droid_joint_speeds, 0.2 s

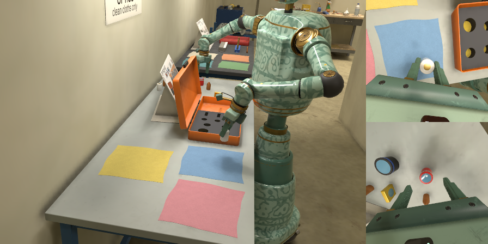R joints 99 99 -127 79 -103 68 -159, 233 -674 93, 1 0 -100, -88 -47 0, 80. L joints 45 72 -61 111 92 -69 12, 422 332 126, 24 -24 -94, -69 -73 1, 33. Torso joints 430. Base. Camera 901 1540 726, -22 -89 -40, -97 22 5

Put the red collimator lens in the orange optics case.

[-0.02, -0.10, -0.16, -0.10, 0.18, -0.18, 0.02, 0.40, 0.00, 0.00, 0.00, 0.00, 0.00, 0.00, 0.00, 1.00, 0.000, 0.000, 0.000, 0.00]
